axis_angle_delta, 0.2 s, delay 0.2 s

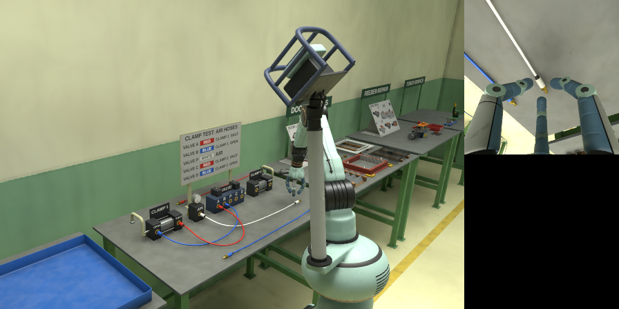R 384 -333 69, 0 0 -100, 49 -87 0, 33, tips 0 -25 146, 21 13 146, -21 12 146. Base. Camera -696 1291 932, 65 -68 -32, -72 -70 3

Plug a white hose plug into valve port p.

position: -0.3 0.1 -0.5; rotation: -0.18 -0.06 -0.98 0.7; gripper: 3.3; thumb: 0.0 0.0 0.0; index: 0.0 0.0 0.0; middle: 0.0 0.0 0.0
base: 0.0 0.0 0.0
